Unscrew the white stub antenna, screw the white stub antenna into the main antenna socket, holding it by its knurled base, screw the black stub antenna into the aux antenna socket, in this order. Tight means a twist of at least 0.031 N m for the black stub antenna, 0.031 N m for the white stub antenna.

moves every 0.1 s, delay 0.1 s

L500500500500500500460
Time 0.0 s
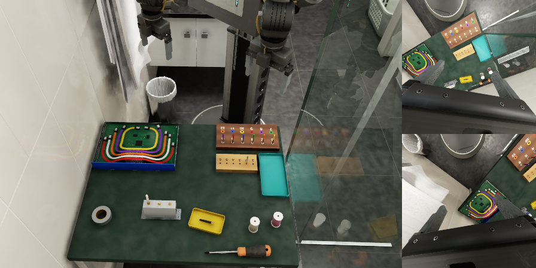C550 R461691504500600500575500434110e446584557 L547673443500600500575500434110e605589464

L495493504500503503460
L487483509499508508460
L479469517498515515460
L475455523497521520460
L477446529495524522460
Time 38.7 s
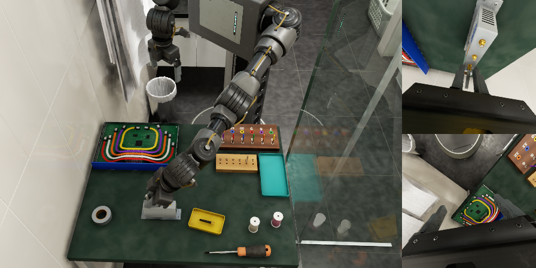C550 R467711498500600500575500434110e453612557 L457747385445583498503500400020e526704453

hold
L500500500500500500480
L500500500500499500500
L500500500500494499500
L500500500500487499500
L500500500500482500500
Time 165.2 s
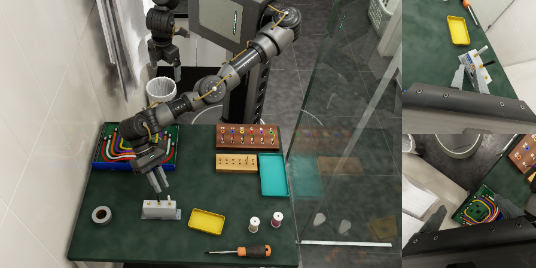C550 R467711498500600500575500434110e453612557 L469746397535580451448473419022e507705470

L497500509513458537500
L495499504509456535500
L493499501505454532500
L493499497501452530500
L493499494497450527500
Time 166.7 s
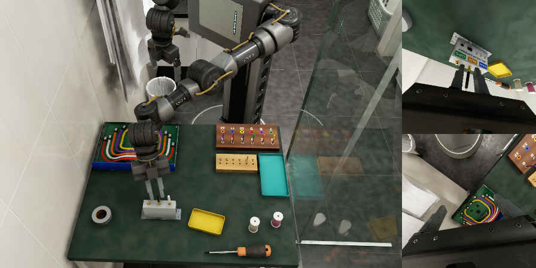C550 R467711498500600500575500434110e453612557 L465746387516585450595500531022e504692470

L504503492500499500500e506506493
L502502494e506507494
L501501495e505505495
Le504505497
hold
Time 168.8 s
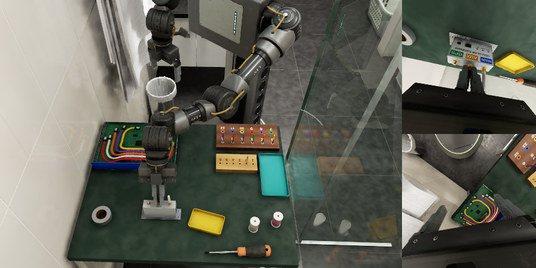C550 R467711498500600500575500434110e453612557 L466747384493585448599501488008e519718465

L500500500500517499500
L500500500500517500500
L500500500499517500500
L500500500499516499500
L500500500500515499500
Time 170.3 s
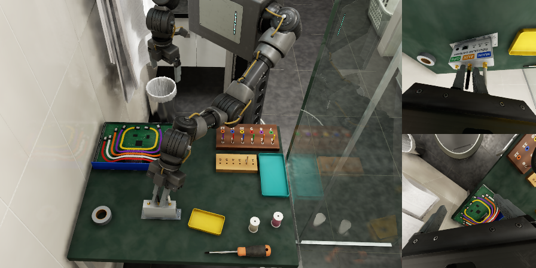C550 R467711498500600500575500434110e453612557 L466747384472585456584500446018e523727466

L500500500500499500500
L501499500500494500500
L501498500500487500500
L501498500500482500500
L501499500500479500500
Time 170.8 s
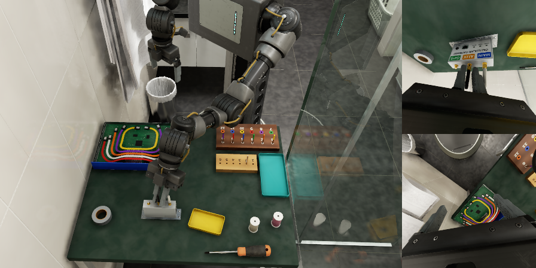C550 R467711498500600500575500434110e453612557 L466747384477585453590500457015e523725465

L501499500500478500500
L501498500500477500500
L501499500500476500500
L501500500500476499500
L501500501500477499500
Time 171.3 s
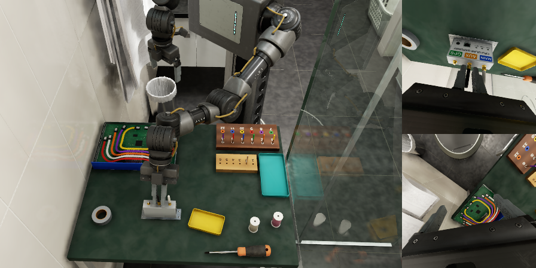C550 R467711498500600500575500434110e453612557 L467747384498585448600500496015e516714465

L501499501500478500500
L500500501500480500500
L499500501500484500500
L499500501500490500500
L500500500
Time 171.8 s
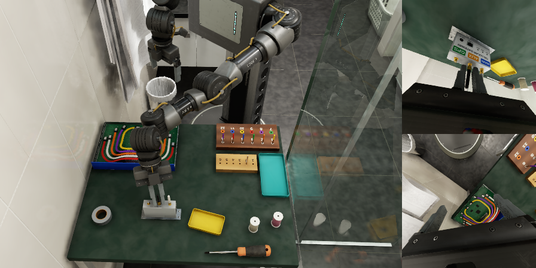C550 R467711498500600500575500434110e453612557 L467747384516585450595500530015e507696467

hold
hold
L500500500500500500485
hold
hold
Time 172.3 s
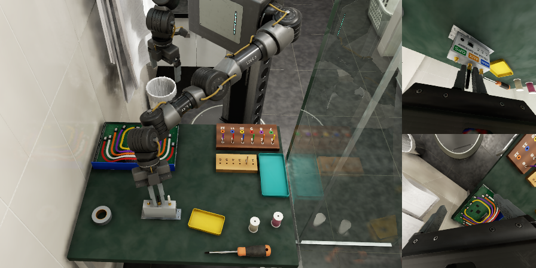C550 R467711498500600500575500434110e453612557 L467747384517585450595500532009e507696467

hold
L500500500500503500500
L500500500500509500500e506520500
L500501500500516501500
L500501500500520501500
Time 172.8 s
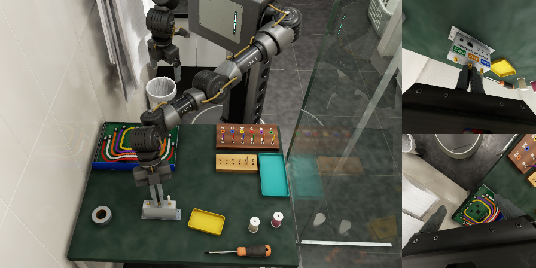C550 R467711498500600500575500434110e453612557 L467747384511585449598500520008e510703467

L500501500500522500500
L500501500500523500500
L500501500500524500500
L500501500499525499500
L500501500499524499500
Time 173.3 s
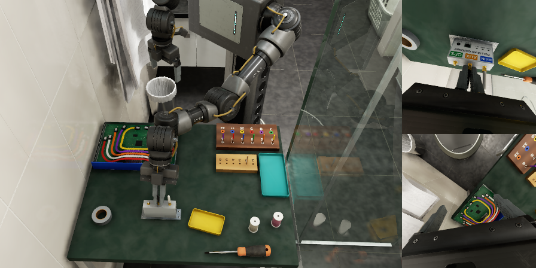C550 R467711498500600500575500434110e453612557 L466747384488585449598501479008e519720465

L500501500499523499500
L500502500500521499500
L500502500500519499500
L500502501500515499500
hold
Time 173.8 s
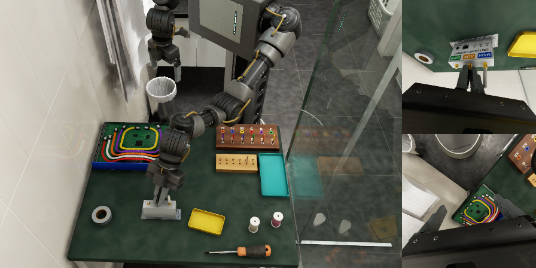C550 R467711498500600500575500434110e453612557 L466747384471585456584501446008e523726466

hold
hold
L500501500500499500510
L500500500500496500507
L501500500500488499500
L501499499500479499500
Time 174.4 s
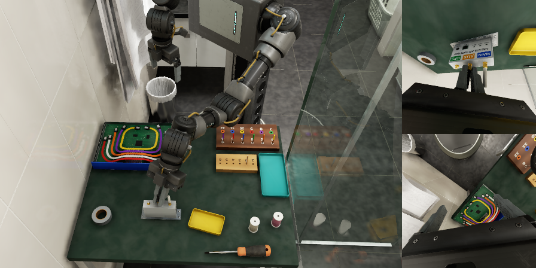C550 R467711498500600500575500434110e453612557 L466747384473585455586500448016e523726466

L502498499500471500500
L502498499500466500500
L503498500500464500500
L502498501500464500500
L501499501500468500500
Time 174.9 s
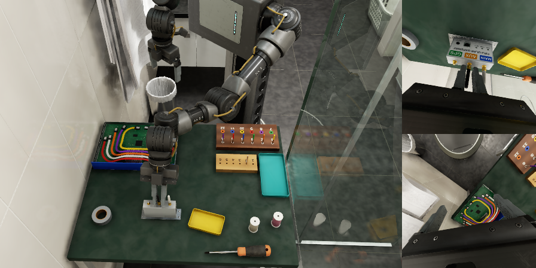C550 R467711498500600500575500434110e453612557 L467747383500585448600500501015e513710466

L499501501500474500500e477447507
L499502502500485500500
L500501501500494500500
hold
L500500500
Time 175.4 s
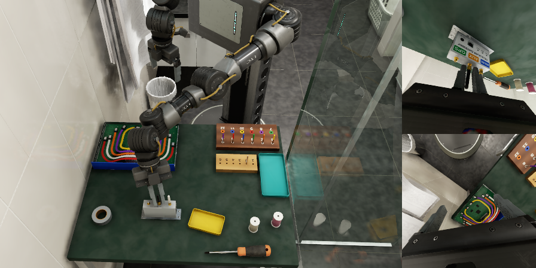C550 R467711498500600500575500434110e453612557 L467747384517585450595500532015e507695467

hold
hold
L500500501500501500485
L500500500500503500500e504511498
L500500500500509500500e512529495
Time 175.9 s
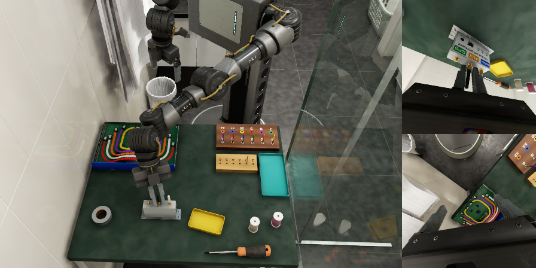C550 R467711498500600500575500434110e453612557 L467747384516585450595500531015e508697467

L500500500500516500500
L500501500500523500500
L500501499500527500500
L500501499500528500500
L500501499500529499500
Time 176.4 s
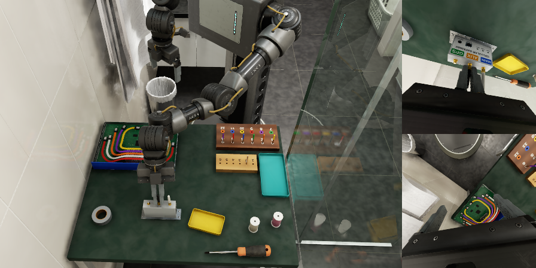C550 R467711498500600500575500434110e453612557 L466747384497586448600501496008e519717464

L500502500499529499500
L500502500499528499500
L500502500499524499500
L499502500500520499500
L500502500500512499500
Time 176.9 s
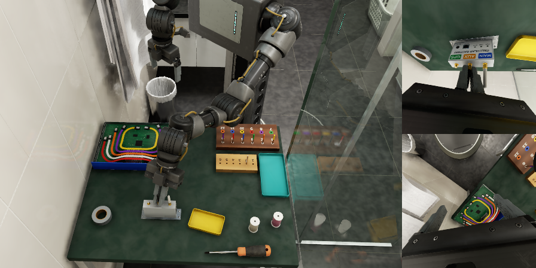C550 R467711498500600500575500434110e453612557 L466747384474585454587501451008e524727466

hold
L500502500
hold
hold
L500502500500499500510
L500501500500496500507
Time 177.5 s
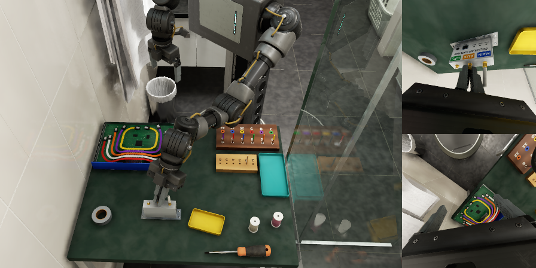C550 R467711498500600500575500434110e453612557 L466747384471585456584500445008e524727466

L501501500500487499500
L501499499500478499500
L501498499500471500500
L502498499500467500500
L502498500500464500500
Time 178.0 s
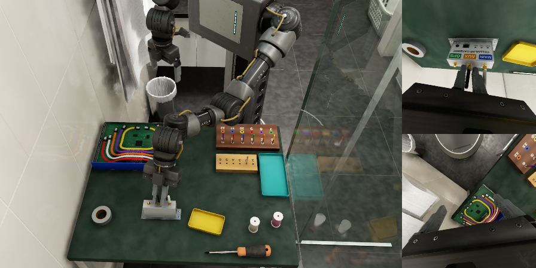C550 R467711498500600500575500434110e453612557 L466747384490585449598500482015e521720464

L502498500500464500500
L501500501500468500500
L499501502500474499500e475449508
L499501502500485500500
L501501501500494500500
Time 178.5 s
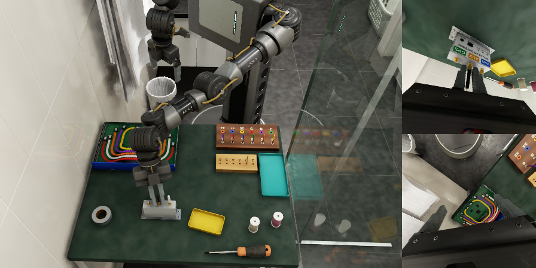C550 R467711498500600500575500434110e453612557 L466747384517585450595500532015e508698467

hold
hold
L499500500
hold
hold
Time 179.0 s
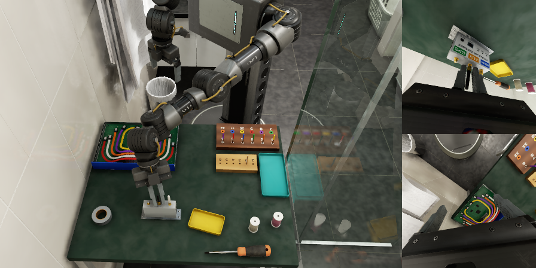C550 R467711498500600500575500434110e453612557 L467747384517585450595500533015e508697467

hold
L500500500500501500485
L500500500500503500500
L500499500500510500500
L501499500500517500500
L500499500500523501500
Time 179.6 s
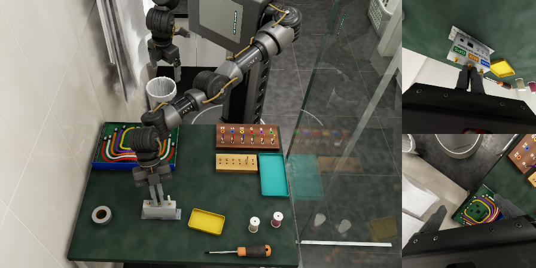C550 R467711498500600500575500434110e453612557 L467747384512585449597500523008e511705466

L500499499500526501500
L500499499500529500500
L500499499499529499500
L500500500499529499500
L499500500499528499500
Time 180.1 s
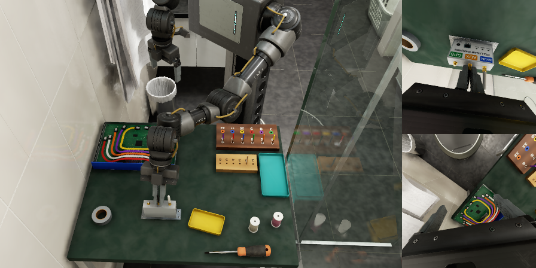C550 R467711498500600500575500434110e453612557 L466747384487586450597501476008e522723465

L499500500499525499500
L499500500499520500500
L500501500499512500500
hold
hold
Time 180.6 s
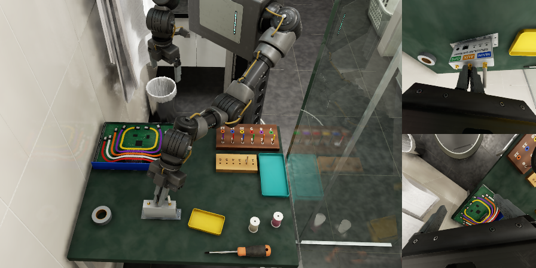C550 R467711498500600500575500434110e453612557 L466747384470585457583501444008e524727466

hold
L500500500500498500510
L500500500500495499507
L501499499500488499500
L501498499500479500500
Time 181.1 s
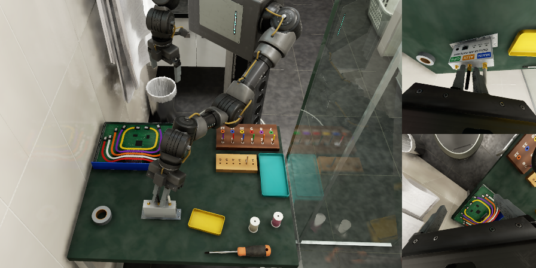C550 R467711498500600500575500434110e453612557 L466747384475585454587500452015e524726466

L501498499500471500500
L501498500500466500500
L502498500500464500500
L502499501500464500500
L501500501500468500500
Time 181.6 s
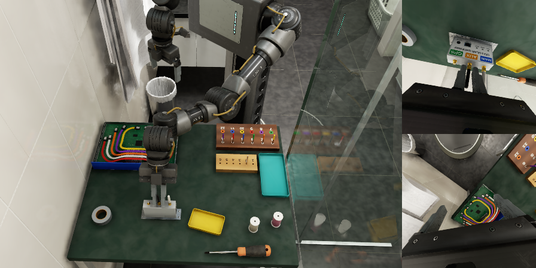C550 R467711498500600500575500434110e453612557 L467747384504585448600500508015e515711465

L499500501500474500500
L499501502500485500500
hold
L500501501
hold
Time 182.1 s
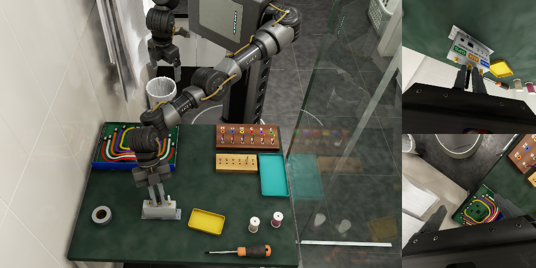C550 R467711498500600500575500434110e453612557 L467747384517585450595500532015e507696467

L500500500
L500500500500500500485e501502499
L500500500500501500500e502506498
L500500500500506499500e508520495
L500500500500513500500
